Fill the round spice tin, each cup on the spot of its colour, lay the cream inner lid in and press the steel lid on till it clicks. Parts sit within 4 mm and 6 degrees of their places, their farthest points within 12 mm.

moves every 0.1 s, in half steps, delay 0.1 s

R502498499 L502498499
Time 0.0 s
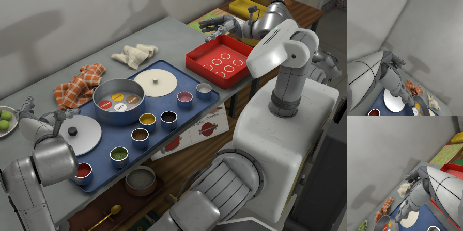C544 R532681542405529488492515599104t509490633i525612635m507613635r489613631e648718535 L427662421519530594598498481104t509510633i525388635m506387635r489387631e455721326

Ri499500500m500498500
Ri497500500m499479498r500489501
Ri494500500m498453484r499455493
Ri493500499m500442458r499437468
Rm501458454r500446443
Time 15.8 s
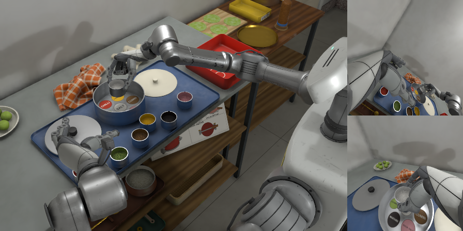C544 R454712506464578449418500557034t513516634i516584635m507549567r489547560e576708524 L454662402519530594598498481104t509510633i525388635m506387635r489387631e481721307

R504532500t501518498
R504544500t501517498
R503550501t501517498
R503552501t501518497
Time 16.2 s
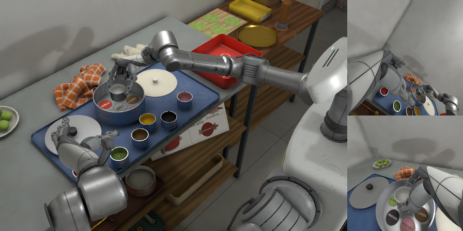C544 R454719506464578449418500557034t513516634i516584635m507549567r489547560e577712523 L454662402519530594598498481104t509510633i525388635m506387635r489387631e481721307

R503544501t501518497
R504534498t501518497
R504520498t501517498
R503508501t501517498
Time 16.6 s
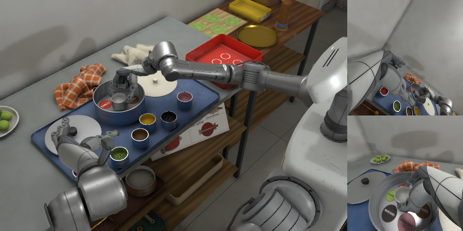C544 R454729506464578449418500557034t513516634i516584635m507549567r489547560e579718521 L454662402519530594598498481104t509510633i525388635m506387635r489387631e481721307

R503502501t500517498
Rt501518497
Rt500518497
Rt500518497
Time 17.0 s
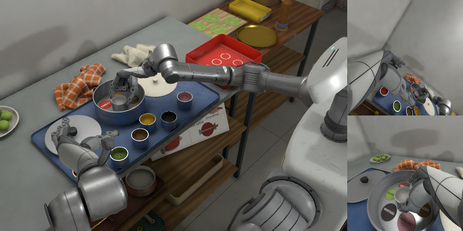C544 R454730506464578449418500557036t513515634i516585636m507549567r489547560e579718521 L454662402519530594598498481104t509510633i525388635m506387635r489387631e481721307

Rt500517497
Rt500517498
Rt500518497
Rt500509499i501491499
Rt500501500i500500501
Rt500499500i500501500
hold
Rt500499500i500500499
Rt500499500i500501500
Rt499495500i500505500m500500501
Rt499495500i500507500m500499506r500498505
Rt499497500i500505500
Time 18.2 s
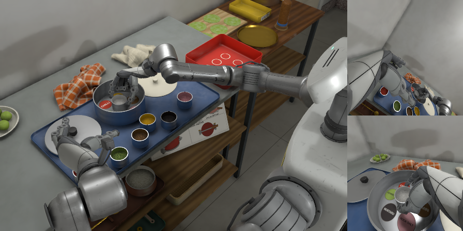C544 R454730506464578449418500557043t512510634i516590635m507549569r489546561e579718521 L454662402519530594598498481104t509510633i525388635m506387635r489387631e481721307

Rm500500506r500499506
R503488501t500501500m500500506r500499506
R503470501m500499506r500499505
R499454489r500499504
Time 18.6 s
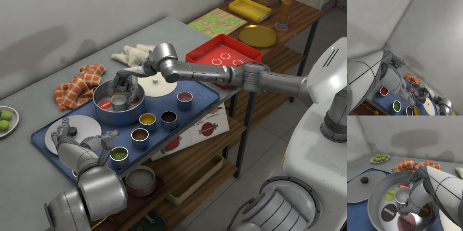C544 R454729506464578449418500557044t512510634i516592635m507548577r489544568e579717521 L454662402519530594598498481104t509510633i525388635m506387635r489387631e481721307

R495442469m500499502
R489446443502502499500m500500501
R484466419504504498500
R478484402504502498500e451498466
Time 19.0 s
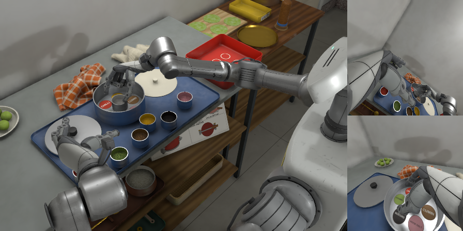C544 R452718497464579450419500558043t512510634i516592635m507547580r489544571e575713521 L454662402519530594598498481104t509510633i525388635m506387635r489387631e481721307

R477494398504502498500e448500460
R478496400504502498500e448504454
R478498400501504497500e448504449
R478498400501504497500e447500448
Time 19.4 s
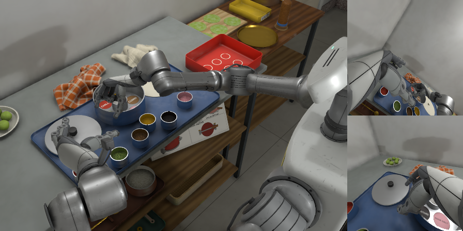C544 R446717472464580453420500560043t512510634i516592635m507547580r489544571e561714509 L454662402519530594598498481104t509510633i525388635m506387635r489387631e481721307

R478498400504502498500
R477498398504502498500
R479496399502502499500e448490440
R479498399502502499500e452470454
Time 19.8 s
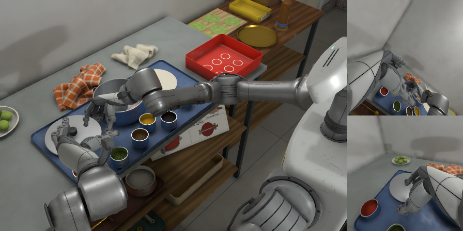C544 R440717450465582455421500562043t512510634i516592635m507547580r489544571e550713497 L454662402519530594598498481104t509510633i525388635m506387635r489387631e481721307

R478500400504504498500e452466450
R479508408e456480439
R483518417502502499500
R490524441502502499500
